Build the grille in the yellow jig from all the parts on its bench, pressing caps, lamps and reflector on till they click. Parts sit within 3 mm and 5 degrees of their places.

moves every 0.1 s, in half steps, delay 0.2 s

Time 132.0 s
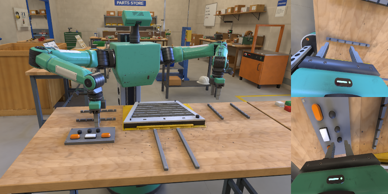C520 R442616466500600500488500599032e363542511 L610609550500600500511500401069e638542639

R499538502
R499542502
R499532502
R499516502
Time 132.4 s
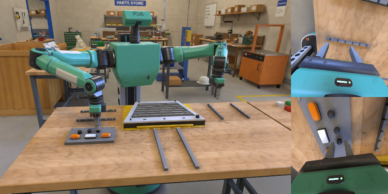C520 R442621466500600500488500599032e364544510 L610609550500600500511500401069e638542639

R499504502
hold
R499498502500500500476
hold
hold
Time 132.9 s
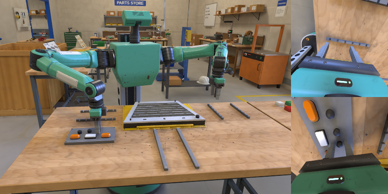C520 R442625466500600500488500599032e364545509 L610609550500600500511500401069e638542639

hold
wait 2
R499474502
R501448503
R512430512e504472502
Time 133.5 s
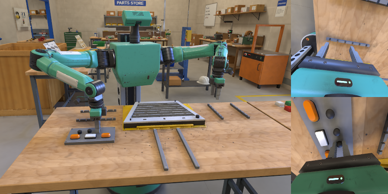C520 R442625466500600500488500599019e364545509 L610609550500600500511500401069e638542639

R528428527e512468497
R552448546e528474486
R573476563e541482476
R581494571e554480471
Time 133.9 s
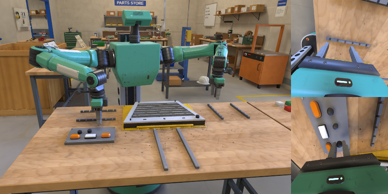C520 R445612469500600500488500599019e364540510 L610608550500600500511500401069e638542639

R583498572
R583498572
R583498572
R583498572e576484469
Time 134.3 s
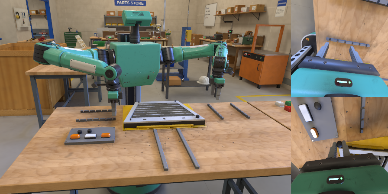C520 R465609485499600500488500599019e379535503 L610609550500600500511500401069e638542639

R582500574e583482472
R582498574e589484475
R581498571e592488478
R581498571e597490482
